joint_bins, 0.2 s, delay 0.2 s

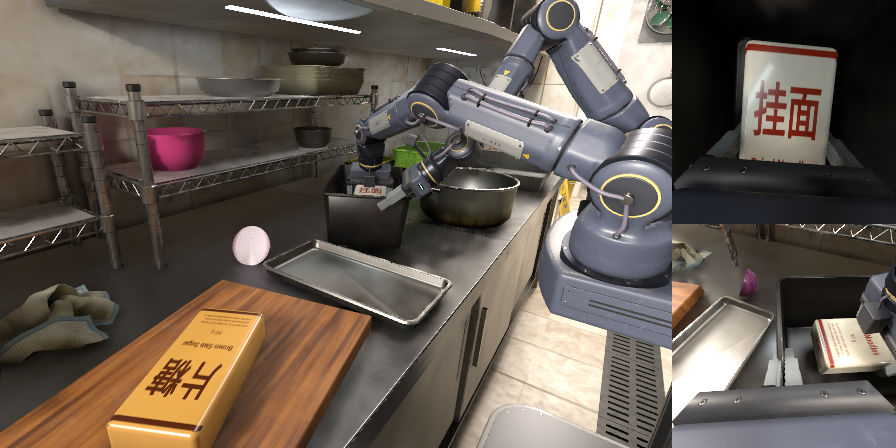R joints -40 54 -7 106 -139 26 135, 539 105 125, 70 31 -64, 47 -88 8, 3. L joints -8 75 24 48 -37 59 -30, 661 -35 70, 12 -23 -97, -88 -47 0, 100. Torso joints 534. Camera 106 904 406, 55 -76 -35, -81 -59 2

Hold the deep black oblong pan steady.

128 128 128 128 128 128 128 0 128 133 127 126 128 125 127 192 128
